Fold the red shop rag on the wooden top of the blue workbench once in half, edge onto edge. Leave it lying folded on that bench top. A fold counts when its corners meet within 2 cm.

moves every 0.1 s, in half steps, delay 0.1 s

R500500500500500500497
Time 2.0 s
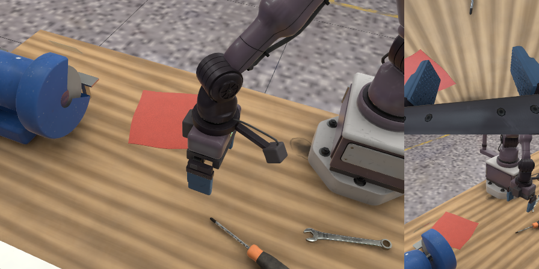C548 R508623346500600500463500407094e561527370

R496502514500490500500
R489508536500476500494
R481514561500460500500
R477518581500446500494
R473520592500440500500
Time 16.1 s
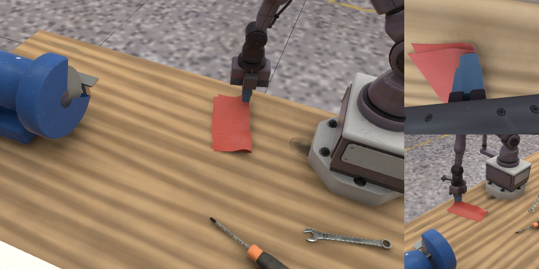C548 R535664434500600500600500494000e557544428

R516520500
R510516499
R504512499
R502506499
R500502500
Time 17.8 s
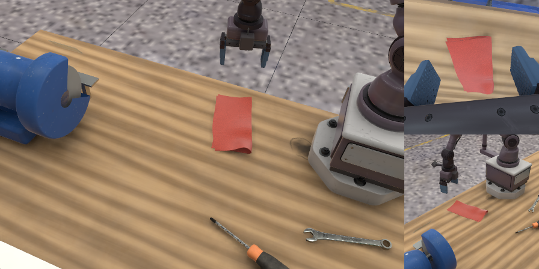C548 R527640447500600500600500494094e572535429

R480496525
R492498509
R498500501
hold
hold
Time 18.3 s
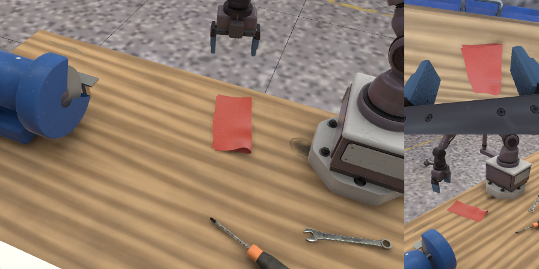C548 R524639452500600500600500494094e571536431

hold
hold
hold
hold
hold
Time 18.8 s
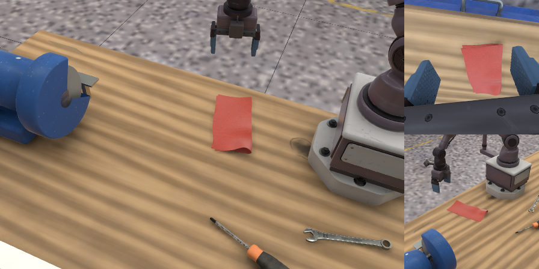C548 R524639452500600500600500494094e571536431

hold
hold
hold
hold
hold
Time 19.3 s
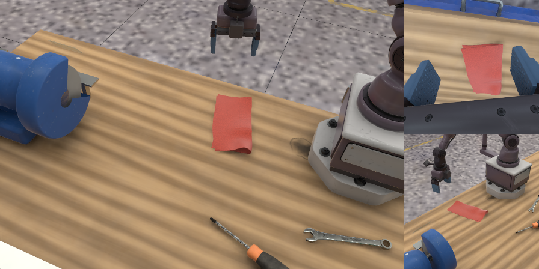C548 R524639452500600500600500494094e571536431

done
